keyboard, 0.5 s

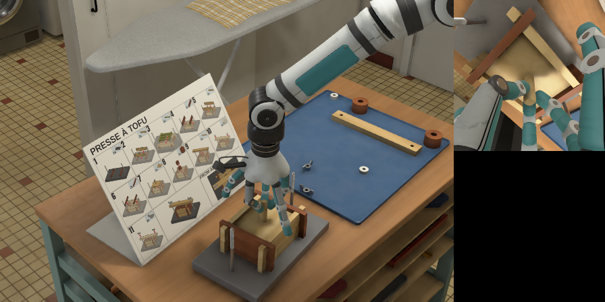R 76 952 1114, 1 100 0, 70 0 71, 10, tips 0 -12 145, 89 -29 146, 8 11 146, -8 11 146, -95 -31 143. Base. Camera 1086, 0 59 81, 100 1 0

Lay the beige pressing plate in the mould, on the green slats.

> d1 f13 x10
